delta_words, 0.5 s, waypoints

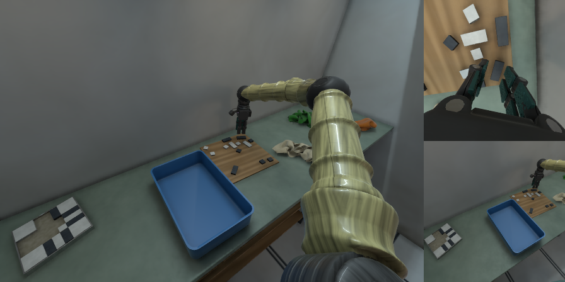R 177 619 951, -1 100 0, -5 0 100, 36. Base. Camera 706, 0 60 80, 100 0 0

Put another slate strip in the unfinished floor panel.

R right 13 down 42 away 14 tipaway 1 ccw 2
